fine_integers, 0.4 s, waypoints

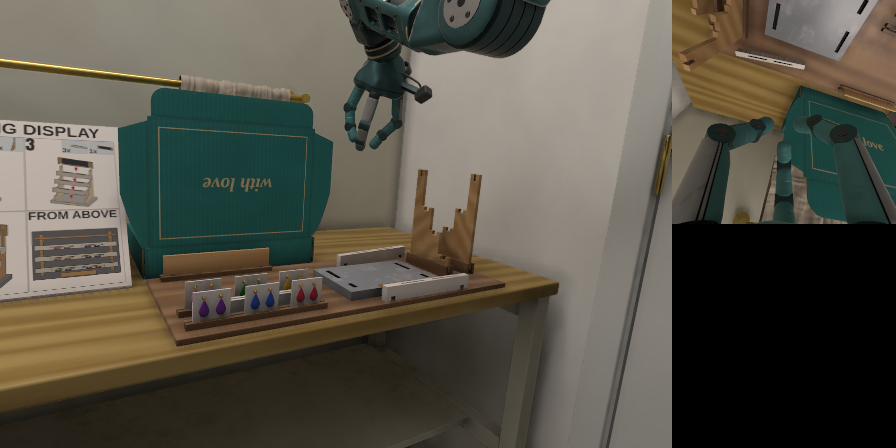R 637 -9 260, 38 4 -92, 10 99 8, 28, tips 0 -22 153, 19 11 152, -19 11 152. Base. Camera -99 390 254, 89 -42 -19, -42 -90 6
63726,-907,26031,1578,27501,814,2768,0,-2244,15263,1898,1096,15248,-1911,1103,15250,0,0,0

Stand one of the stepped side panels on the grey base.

63073,-14320,24820,-1411,27890,266,2810,0,-2188,15222,1943,1149,15307,-1956,1156,15308,7,0,-6
